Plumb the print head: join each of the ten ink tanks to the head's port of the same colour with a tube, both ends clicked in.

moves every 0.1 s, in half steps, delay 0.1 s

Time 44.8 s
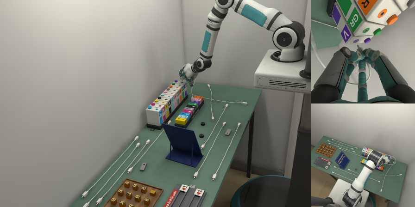C530 R525709695452558566463419545004t500492642i512496650m509507644r492507644l489496650e585578629

hold
hold
hold
hold
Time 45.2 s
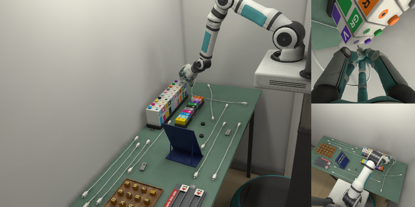C530 R525709695452558566463419545004t500492642i512496650m509507644r492507644l489496650e584578629

R502504499501500502500
R502512499504500503500
R504516498504500503500
R504516498
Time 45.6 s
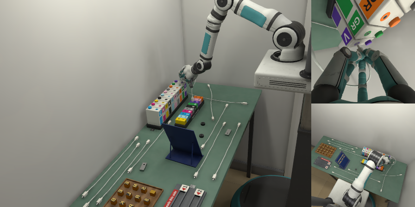C530 R525711695452557567464418544004t500492642i512496650m509507644r492507644l489496650e584580630

R505514497503500501500i472509483r512488490l528509483
R506514495503500501500
R506512495501500502500
Ri471509483l529509483
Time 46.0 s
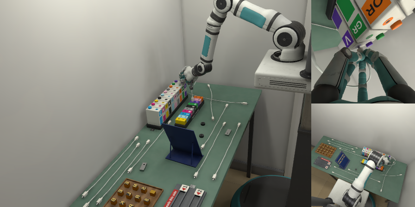C530 R525713695451554568466416542003t500494641i512497651m508508645r492507645l489497651e582583630

R504510498t500502499
Rm488487489l530509482
Ri470508482r512486489l530508482
Rl531508482
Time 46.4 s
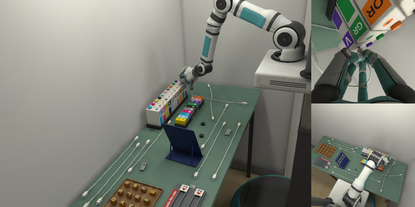C530 R525713695450554568466416542003t500495640i512498651m508508645r492508645l489498652e582583631

hold
Ri469508482
hold
R504512500t500507495i460511472m483480481r517479480l540511472
